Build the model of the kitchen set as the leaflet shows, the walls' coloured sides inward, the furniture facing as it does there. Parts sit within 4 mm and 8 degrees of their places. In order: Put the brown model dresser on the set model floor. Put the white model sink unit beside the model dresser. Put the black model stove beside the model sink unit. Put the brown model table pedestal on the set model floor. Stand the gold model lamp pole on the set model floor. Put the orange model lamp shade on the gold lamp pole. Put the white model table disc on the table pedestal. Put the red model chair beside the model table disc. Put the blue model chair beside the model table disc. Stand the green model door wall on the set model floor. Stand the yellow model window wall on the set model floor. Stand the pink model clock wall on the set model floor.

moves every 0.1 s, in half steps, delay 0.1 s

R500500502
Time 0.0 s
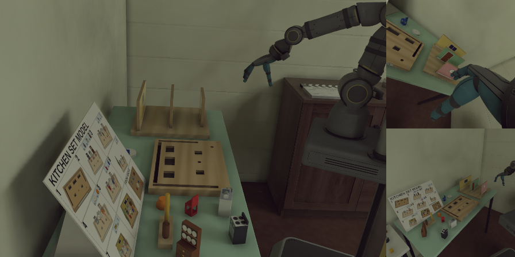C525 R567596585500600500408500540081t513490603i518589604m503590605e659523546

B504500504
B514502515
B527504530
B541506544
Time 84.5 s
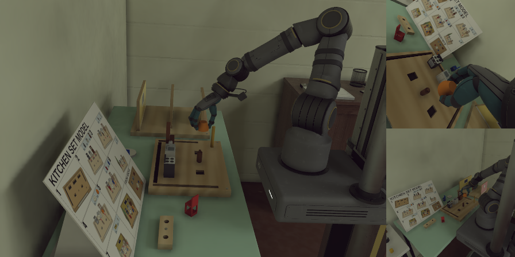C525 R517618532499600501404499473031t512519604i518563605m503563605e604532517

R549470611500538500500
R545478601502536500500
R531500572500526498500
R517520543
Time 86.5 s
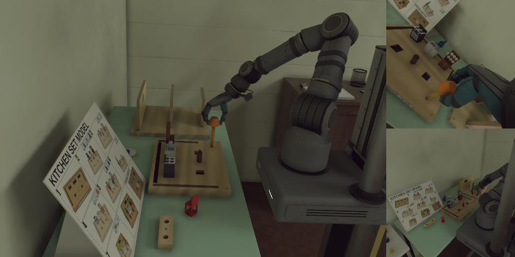C525 R526627552498600500400498498031t512519604i518563605m503563605e607537522

R498514500
R498508500
hold
hold
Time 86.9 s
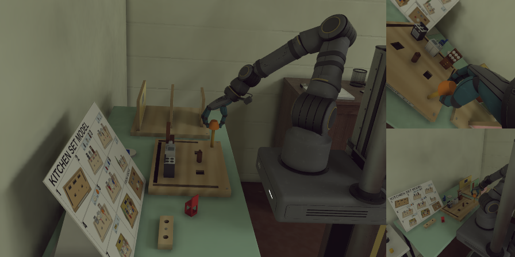C525 R526629552498600500400498498031t512519604i518563605m503563605e607537523

hold
R500510500
R500518500
hold
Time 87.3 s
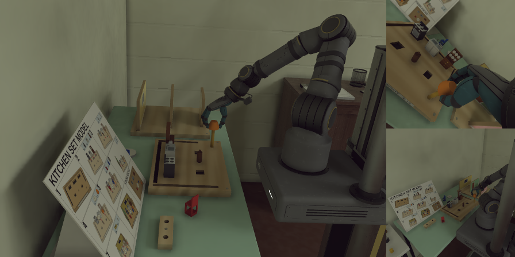C525 R526631552498600500400498498031t512519604i518563605m503563605e607538524

R498508500
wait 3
Rt501507499i500494499m500498500
Rt500500501i500499500m500499500
Rt500499500i500501500m500501500
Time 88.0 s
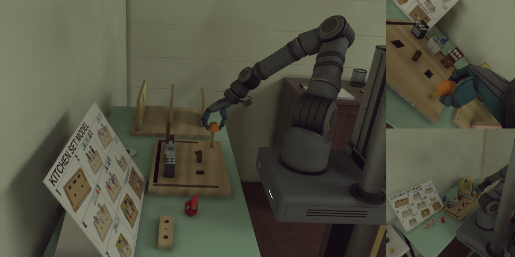C525 R526632552498600500400498498032t512518604i518563605m503563605e607539525

Rt500499500i500502500m500502500
Rt500499499i500503500m500503500
Rt500498500i500503500m500503500
Rt500492500i500506500m500506500
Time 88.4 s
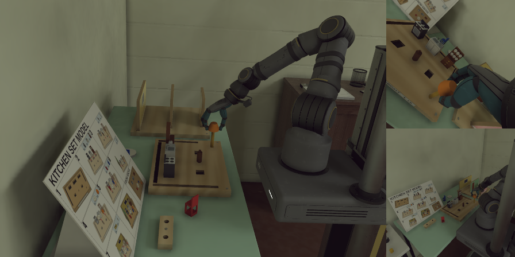C525 R526632552498600500400498498036t512516604i518566605m503565605e607539525

Ri500504500
Ri500503500
hold
hold
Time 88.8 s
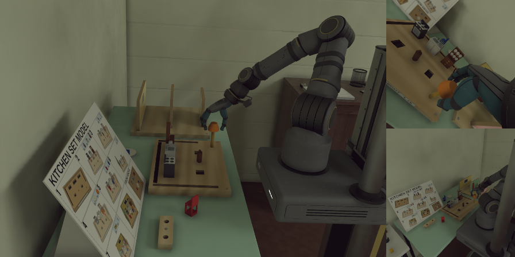C525 R526632552498600500400498498049t512509604i518570605m503570605e607539525

Rt501499500
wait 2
R494476500
R486452499t500498500i500502500m500502500
R460434493t500492500i500508500m500508500
R431438487t500489500i500511500m500511500
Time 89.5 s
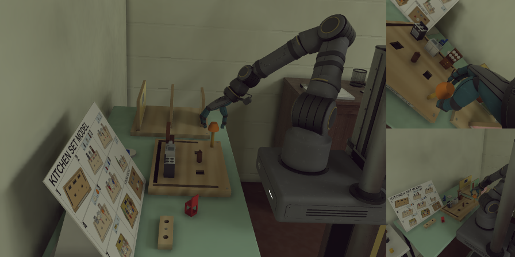C525 R524627552498600500400498498051t513508604i518571605m503571605e606536521

R399458481
R383480480
R375498480
R375504480
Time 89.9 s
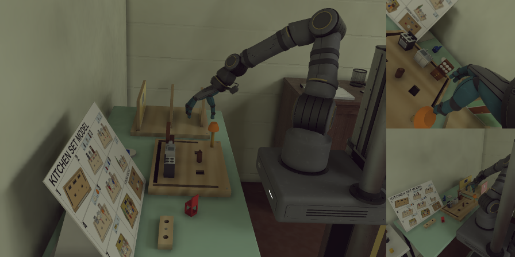C525 R507620549499600499400499497071t513498604i518581605m503581605e592534523

R373504480500500500500
R375504478
R375504478502500498500
R375506478
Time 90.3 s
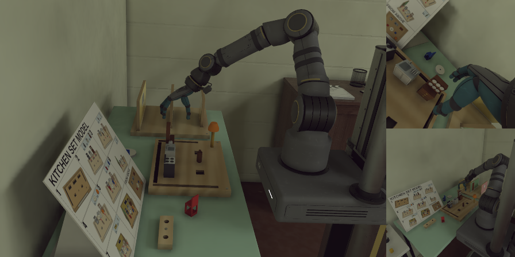C525 R485621546499600499400499497072t513497604i518581605m503581605e574537525

R375512480
R379520480
R391536483
R407550486
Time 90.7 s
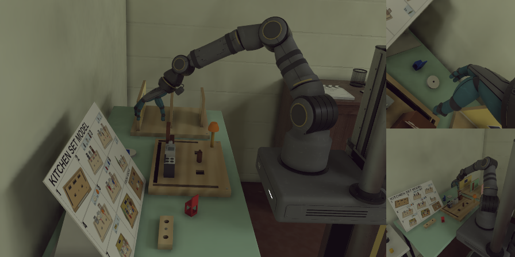C525 R464623542500600500400500497072t513497604i518581605m503581605e556546525

R429566489
R448572493
R466578496
R478578499
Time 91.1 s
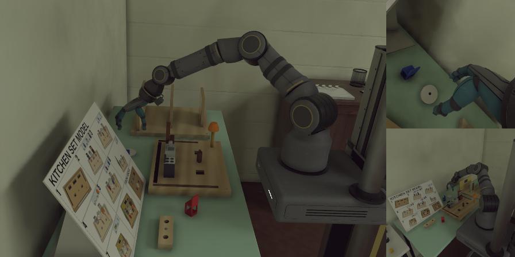C525 R451634540500600500400500497072t513497604i518581605m503581605e545557525

R488570499
R496558500500500500500
R500534500
R500516500
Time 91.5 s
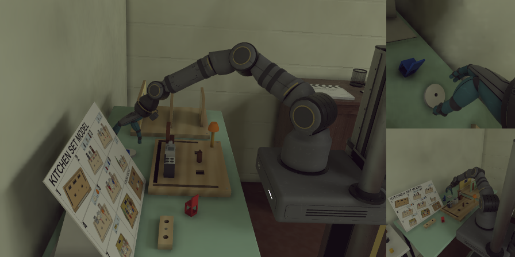C525 R449646540500600500400500497072t513497604i518581605m503581605e542563526

hold
hold
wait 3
R500516500
R500532500
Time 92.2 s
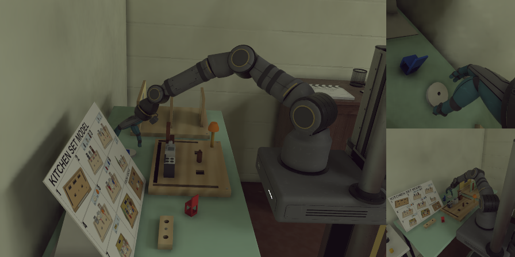C525 R449647540500600500400500497072t513497604i518581605m503581605e542564526

R500544500
R500542500
R500526500
hold
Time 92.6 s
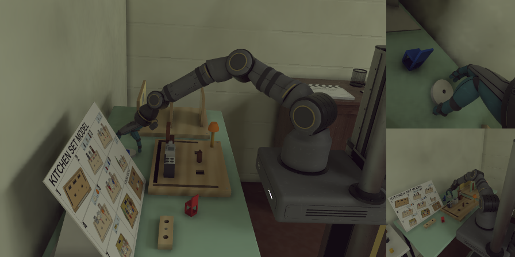C525 R449654540500600500400500497072t513497604i518581605m503581605e541568526

hold
Rt500505500i500497500m500496500
Rt500510500i500491500m500491500
Rt500504500i500499500m500499500
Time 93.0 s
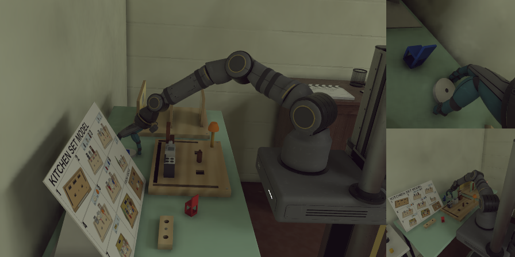C525 R449655540500600500400500497064t513501604i518578605m503578605e541568526

Rt500507500i500496500m500497500
Rt500511500i500493500m500495500
Rt500516500i499488500m501493500
Rt501514499i500490500m500493500
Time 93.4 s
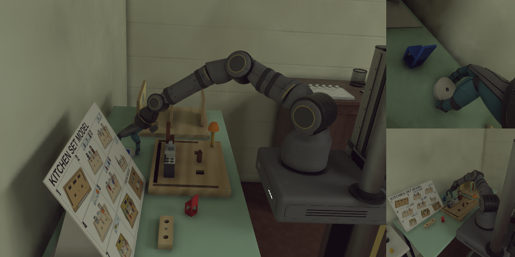C525 R449655540500600500400500497052t513509604i518573605m503574605e541568527

Rt501513499i500490500m500493500
hold
hold
R502478498t500514498
R504450498
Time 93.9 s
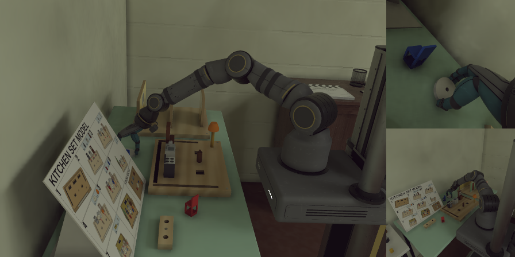C525 R449655540500600500400500497049t513510605i518571606m503572605e541568526

R512416497
R522398493
R541390491500496500500
R559394484500492500500t501513499
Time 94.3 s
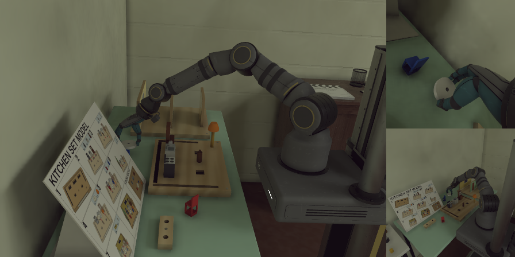C525 R451640539500600500400500497049t513510604i518571606m503572605e546556525

R579408481500482500500
R594424476500474498500
R604444473500468498500
R612460469500468498500
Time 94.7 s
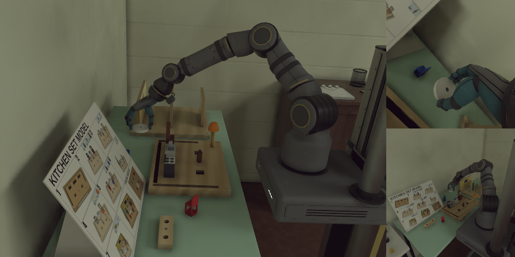C525 R465625535500600501401500486049t513509605i518571606m503572605e562542525

R616472468498468498500e606466511
R618480470498470500500
R620482470498470500500
R620484470498470500500
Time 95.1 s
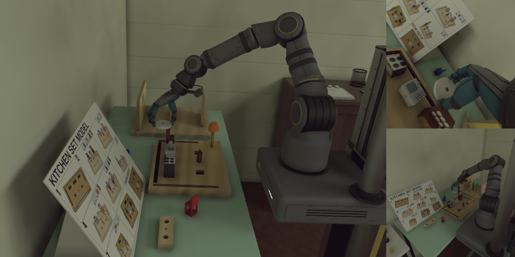C525 R486620530500600501405500468049t513509605i518571606m503572605e580537526

R618488468500470498500
R612498469500470498500
R590522476498476498500
R563544482498484500500
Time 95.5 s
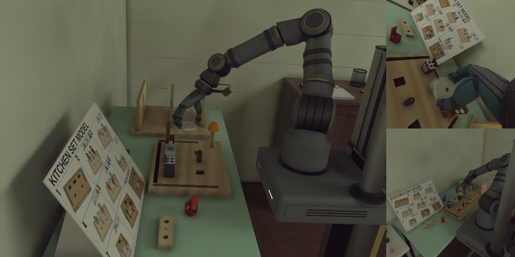C525 R504618525500600501411500454049t513509605i518571606m503572605e593534524

R535556490
R516552497
R504534498
hold
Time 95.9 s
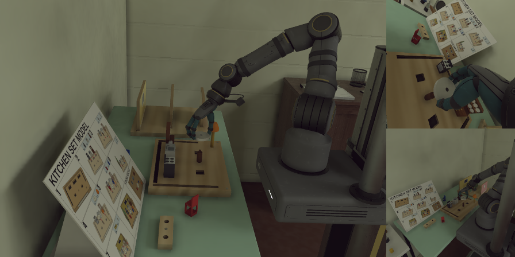C525 R513628522500600500415500448049t513509605i518571606m503572605e598538527

hold
hold
hold
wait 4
R498514500
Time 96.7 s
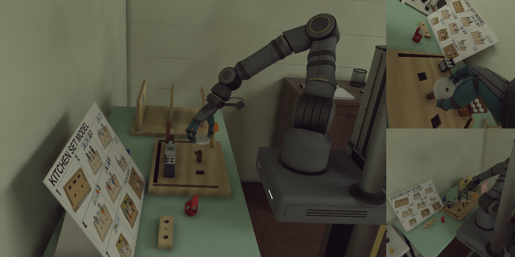C525 R513628522500600500415500448049t513509605i518571606m503572605e598538527

R498530500502500500500
R498540500
R498538500
R498530500
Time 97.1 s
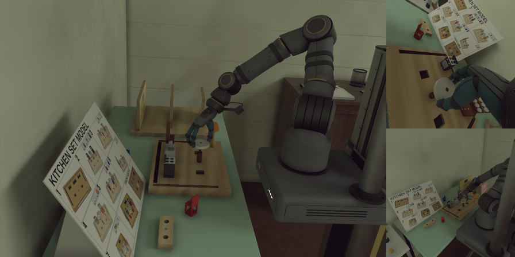C525 R513634522500600501415500448049t513509605i518571606m503572605e596540530

R498522500
R498516500
R498512500
R500508500
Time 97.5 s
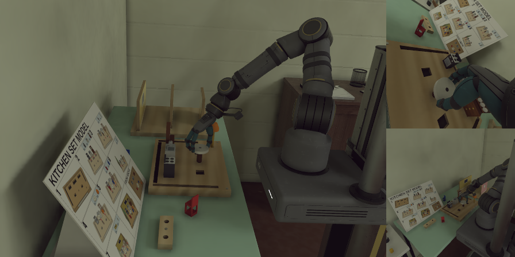C525 R513638522500600501415500448049t513509605i518571606m503572605e594542532

hold
hold
R498500500
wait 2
R498504500
R498508500
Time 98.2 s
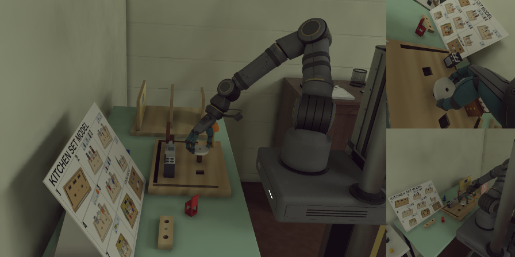C525 R513638522500600501415500448049t513509605i518571606m503572605e594542532

hold
R500504500
hold
hold
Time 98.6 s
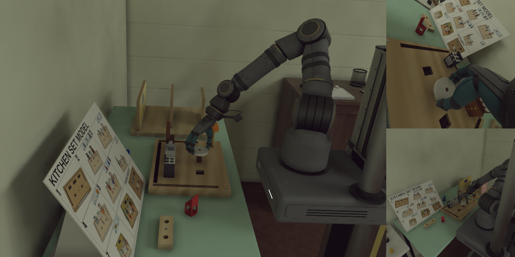C525 R513639522500600501415500448049t513509605i518571606m503572605e594543533

hold
Rt501510499i499494499m500496499
Rt500503500i500498500m500499500
Rt500499500i500501500m500501500
Rt500499500i500501500m500501500
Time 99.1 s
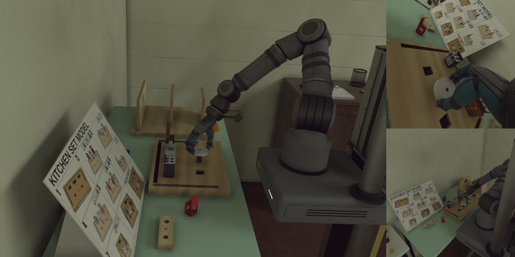C525 R513639522500600501415500448050t513509605i518571605m503572605e594543533

Rt500498500i500502500m500502500
Rt500498500i500502500m500503500
Rt500493500i500506500m500506500
Rt500492500i500507500m500506500
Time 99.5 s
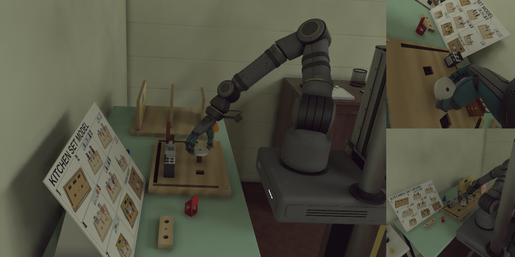C525 R513640522500600501415500448055t513506605i518573606m503575605e594543533

Ri500505500
hold
hold
hold
R498478500
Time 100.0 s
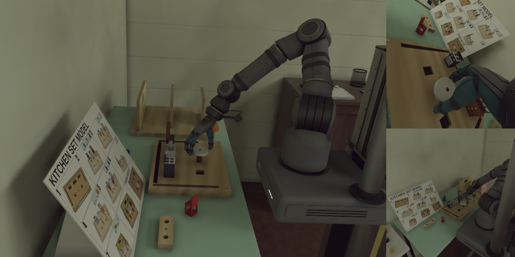C525 R513640522500600501415500448068t513499605i518579606m503580605e594543533

R498456500
R498444500m501500500
R500450500
R500468500
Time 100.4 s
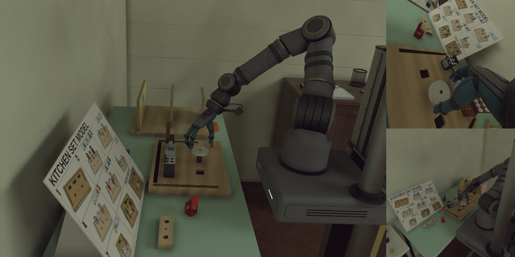C525 R513631522500600501415500448068t513499605i518579606m504580605e597539528

hold
R498496500
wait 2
B499500500
B490500500
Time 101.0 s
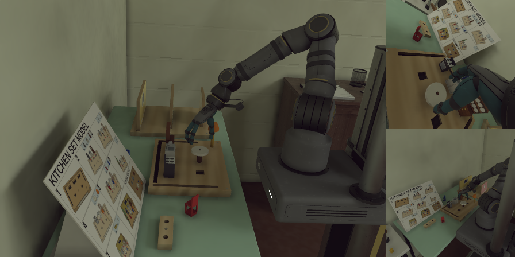C525 R513630522500600501415500448068t513499605i518579606m504580605e597538527

B476501499
B465502499
B465503499
B476502499
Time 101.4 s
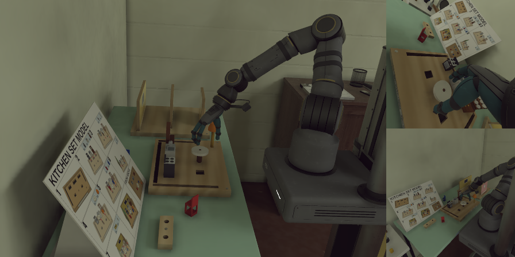C525 R523630522500600501415500448068t513499605i518579606m504580605e609538527

hold
hold
hold
hold
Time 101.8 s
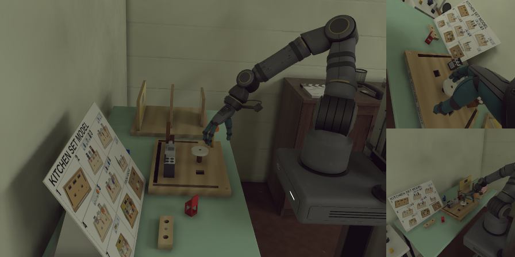C525 R527630522500600501415500448068t513499605i518579606m504580605e611538527

hold
hold
hold
R491500479500498500500t500505500i500496500m500494500
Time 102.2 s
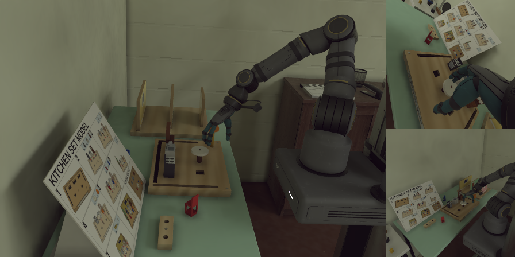C525 R527630522500600501415500448068t513499605i518579606m504580605e612538527

R485500455500494500500t500511500i500490500m500489500
R473502422500490500500t500511500i500489500m500488500
R468502404500486500500t500510500i500490500m500495500
R463504391498484500500t500503500i500496500m500495500
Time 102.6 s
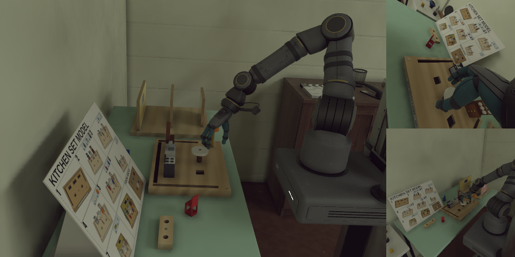C525 R523630511500600501417500444047t513509605i518568606m504569605e606537526

R463504387498484500500t500503500i500497500
R461504387498484500500m500498500
R461502387500484500500t500507499i500495499m500497499
R461502385500484500500t499500500i500499500m500499500
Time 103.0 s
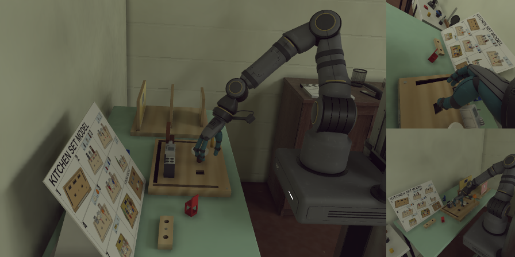C525 R518630493500600501422500437042t513512605i518566606m504566605e598535524

R461502385500484500500t499500500i500501500
R461502385498484500500t500498500i500502500
R463504387498484500500
R467510396498486500500
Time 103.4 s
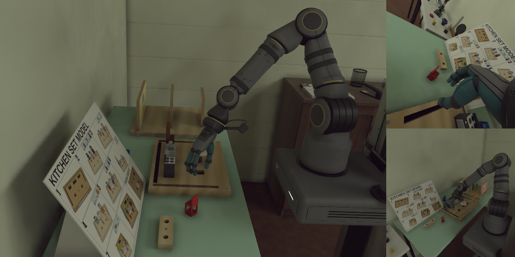C525 R511631473500600501429501430040t512513604i518565605m504566605e584534518

R470520410498488500500
R480530439
R490536469500496502500
R497528492500498502500
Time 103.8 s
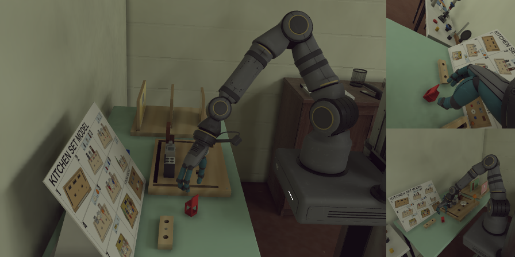C525 R506636458501600500434500425040t513513604i518565605m504566605e570536511

hold
hold
hold
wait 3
R500514500
